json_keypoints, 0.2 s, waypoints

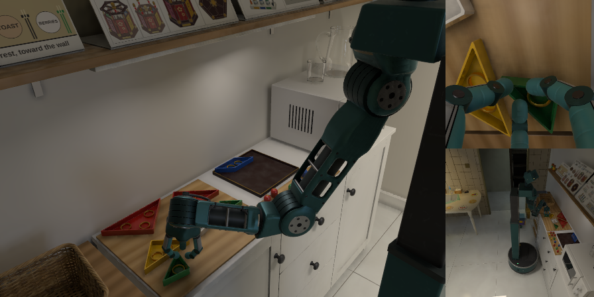R 371 347 855, 20 2 -98, -81 57 -15, 18, tips 0 -17 152, 15 9 152, -15 9 152. Base. Camera -306 685 1568, 71 -52 -47, -60 -80 -4
{"arm": {"points": [347.2, 345.2, 972.7, 386.0, 336.5, 857.9, 355.3, 358.2, 852.2], "thumb": [0.0, -17.4, 152.4], "index": [15.0, 8.6, 152.5], "middle": [-15.0, 8.6, 152.4]}, "base": [0.0, 0.0, 0.000]}

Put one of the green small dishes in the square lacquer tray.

{"arm": {"points": [346.3, 344.2, 953.6, 385.0, 335.5, 838.8, 354.5, 357.3, 833.1], "index": [15.0, 8.5, 152.5], "middle": [-14.9, 8.5, 152.5]}}
